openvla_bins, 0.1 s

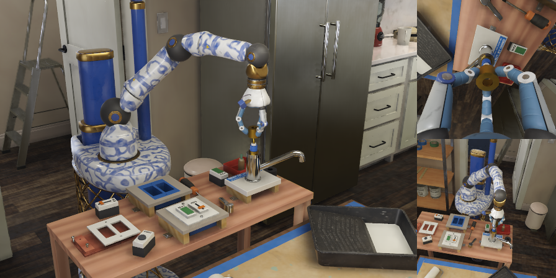R 152 -28 1606, 0 93 38, -45 -34 83, 33, tips 0 -22 146, 22 13 146, -22 13 145. Base. Camera 787, -1 -93 -36

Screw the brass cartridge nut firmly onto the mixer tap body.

128 135 131 128 128 128 32 128 128 128 128 128 128 128 128 128 128 128 128
